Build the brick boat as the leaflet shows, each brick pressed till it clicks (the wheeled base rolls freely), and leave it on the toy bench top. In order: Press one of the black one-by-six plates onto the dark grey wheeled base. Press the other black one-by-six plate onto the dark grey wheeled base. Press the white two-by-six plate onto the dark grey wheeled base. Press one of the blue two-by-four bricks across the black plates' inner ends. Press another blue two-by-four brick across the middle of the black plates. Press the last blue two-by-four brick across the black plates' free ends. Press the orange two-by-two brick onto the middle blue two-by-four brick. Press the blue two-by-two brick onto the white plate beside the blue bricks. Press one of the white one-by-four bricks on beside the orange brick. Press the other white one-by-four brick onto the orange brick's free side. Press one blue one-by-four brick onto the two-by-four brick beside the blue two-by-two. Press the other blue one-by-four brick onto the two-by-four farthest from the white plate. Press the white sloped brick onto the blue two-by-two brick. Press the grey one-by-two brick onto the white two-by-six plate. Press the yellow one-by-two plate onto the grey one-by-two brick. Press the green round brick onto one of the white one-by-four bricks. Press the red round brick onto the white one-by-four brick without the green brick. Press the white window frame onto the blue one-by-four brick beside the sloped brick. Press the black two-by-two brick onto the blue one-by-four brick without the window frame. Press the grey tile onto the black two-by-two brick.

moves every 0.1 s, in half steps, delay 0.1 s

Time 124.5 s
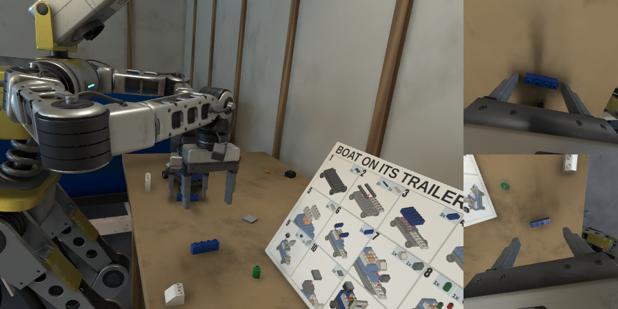C516 R493574411500600500410500457086e452526352 L475601479500600500401500485086e452524544

L500500500500500500460
L500500500500500500460
L500500500500500500460
L500500500500500500490
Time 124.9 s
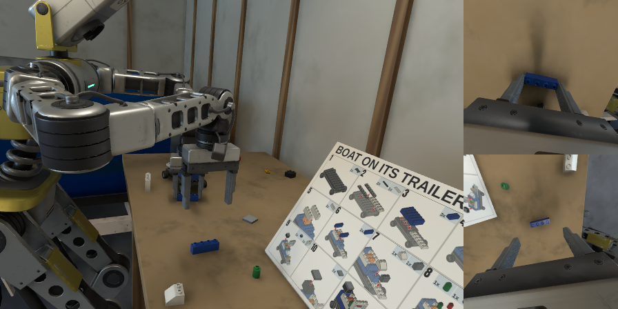C516 R493574411500600500410500457086e453526352 L475601479500600500401500485062e452524544

L500500500500500500490
L500500500500500500490
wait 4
L500474502
Re500498500 L498444506500498500500e495464512
L493418522500492500500e486448531
L488406541500486500500e475446548
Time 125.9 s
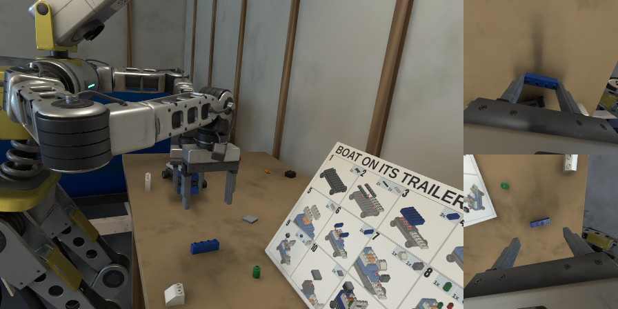C516 R493574411500600500410500457086e452525352 L474590482500600500402500482062e451518548

L482410563500478502500e462448562
L475426584500470502500
L472452602500464500500
L470478608500462500500
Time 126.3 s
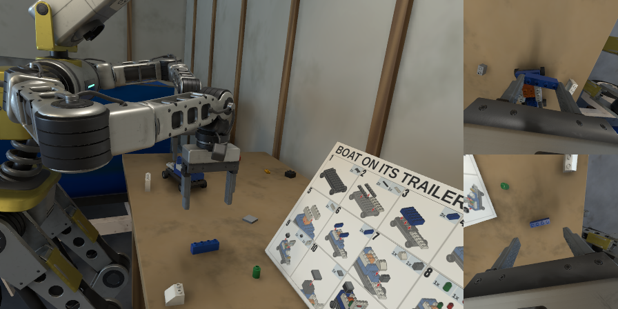C516 R493574411500600500410500457086e452526352 L469573499501600500408501461062e439509565

L471502596500466502500
L476518577502472502500e443506551
L485526549502482502500
L493522524500492500500
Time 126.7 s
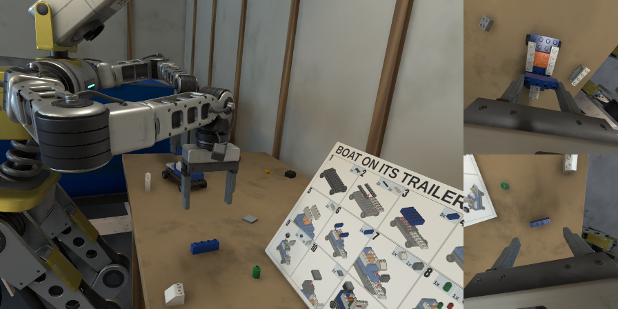C516 R493574411500600500410500457086e452526352 L464576516500600500418500443062e427510577

L499518510
L500512504
hold
hold
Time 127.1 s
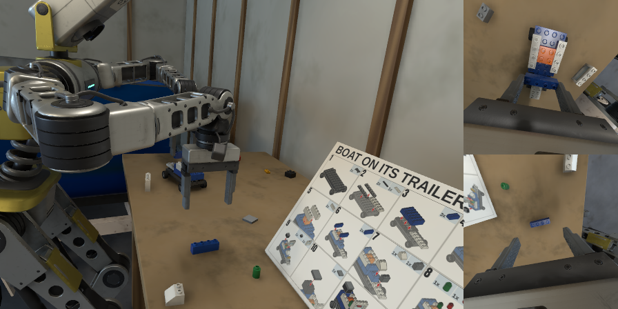C516 R493574411500600500410500457086e452526352 L464579518500600500418500442062e426512578

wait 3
L502510498502498500500
L502518496
L502522498
L502520498
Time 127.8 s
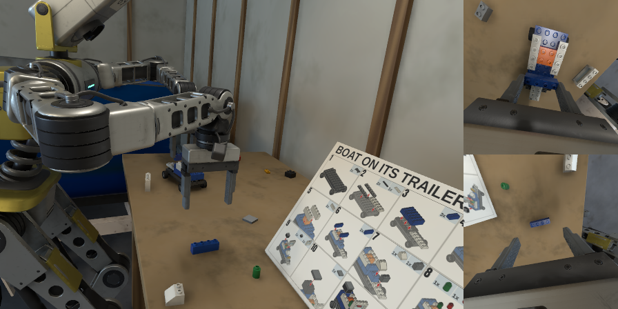C516 R494574411500600500410500457086e453526352 L464581517500600501419500441062e427513577

L502516498
L502512496
L502506498
hold
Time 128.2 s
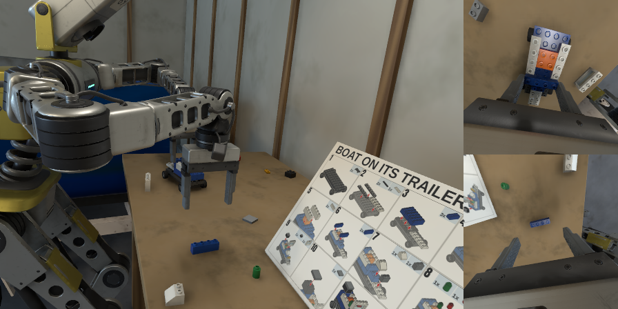C516 R493574411500600500410500457086e453526352 L465584517500600500419500441062e428515577

L500500500
hold
hold
L500500500500500502500
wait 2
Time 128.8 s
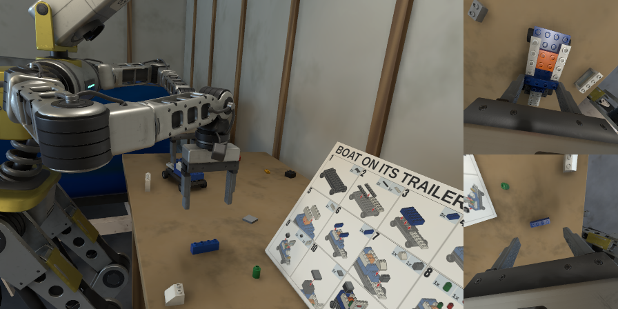C516 R493574411500600500410500457086e452526352 L465585517500600501419500441062e428515576

L500504500
L500510500
L500514500
L498516500
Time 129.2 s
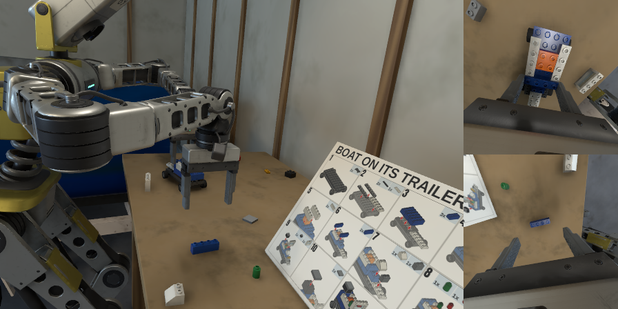C516 R493574411500600500410500457086e452526352 L465585516500600500419500442062e428515576

L498522502
L496522502
hold
hold
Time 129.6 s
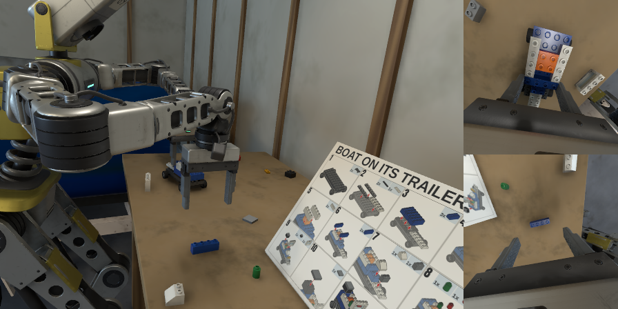C516 R493574411500600500410500457086e452526352 L465586516500600500419500442062e428516576

hold
L498512502
L500504500500500502513
L500502500
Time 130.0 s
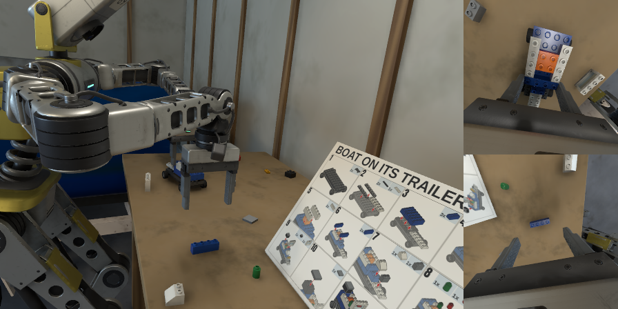C516 R493574411500600500410500457086e452526352 L465586516500600500419500442062e428516576

hold
hold
hold
hold
R500522500 L500476502
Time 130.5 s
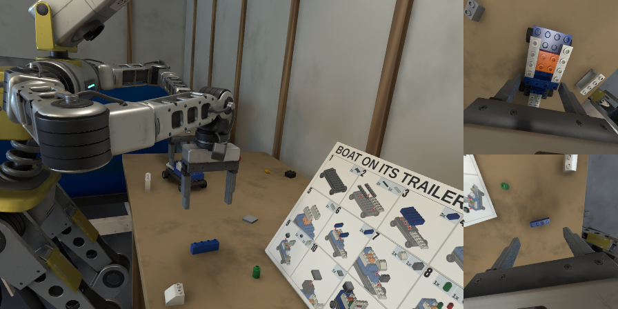C516 R493574411500600500410500457086e452526352 L465586516499600500419500442075e428516576

R500544500 L505454514
R500562500 L519456547e471476518
R500568500 L535468584500500500479
R500554500 L542478602
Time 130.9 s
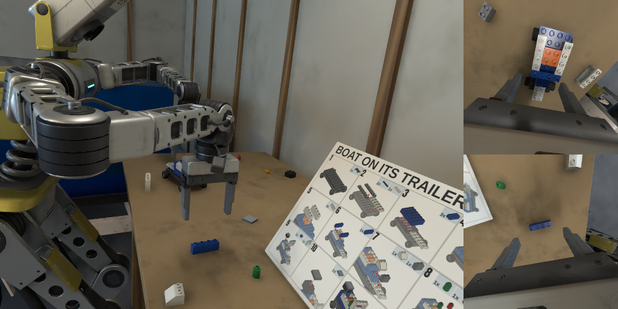C516 R494585411500600500410500457086e452529352 L468578524499600500419500442075e422512580

R500534500 L544486608500500498500
R498520500 L542492608
R500510500 L542500602
R500504500 L535508588
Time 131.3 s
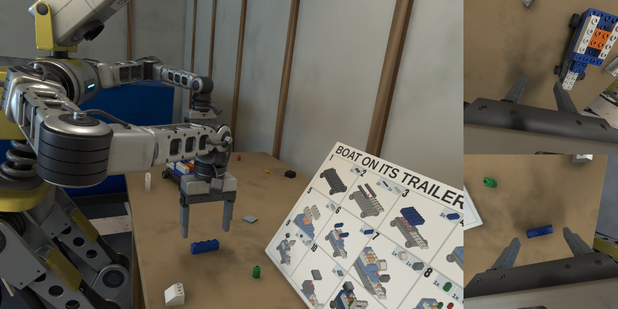C516 R493591411500600500410500457086e452531352 L476576544500600500419500442054e416513584

R500502500 L528514571e496504502
L519518545e500502500
L511518523e506502498
L505514510
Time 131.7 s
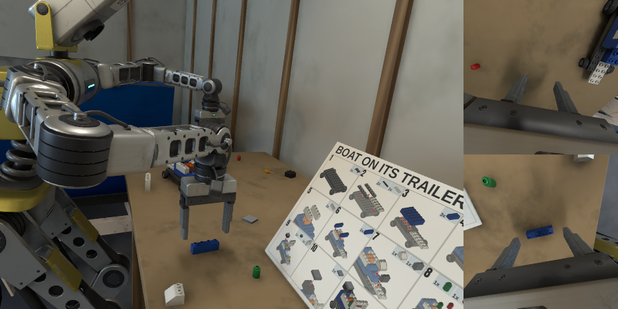C516 R493592411500600500410500457086e452531352 L483578560500600500419500442054e415515584

L500510502
hold
L500502500
hold
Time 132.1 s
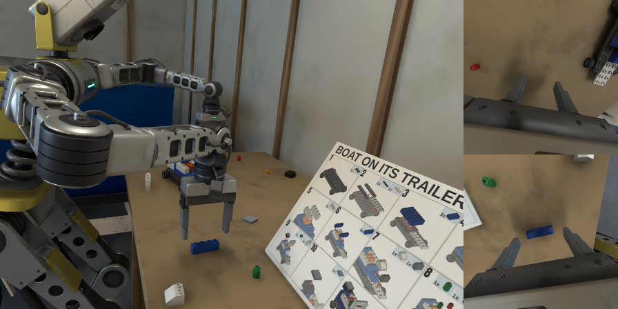C516 R493592411500600500410500457086e452531352 L483581561500600500419500442054e416515584

hold
R502514504500498500500
R504528506500496498500
R502534504
R502532500
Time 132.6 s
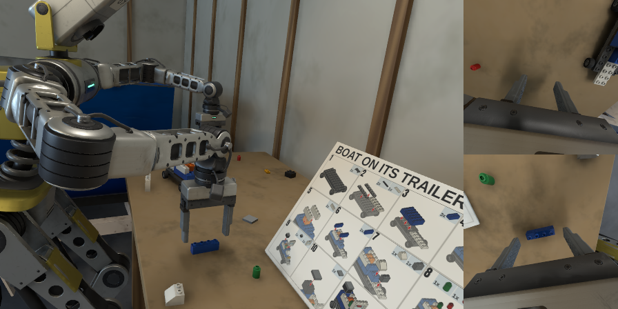C516 R494595412500600500411500455086e453532353 L483581561500600500419500442054e416515584

R500526500
R500516500
hold
hold
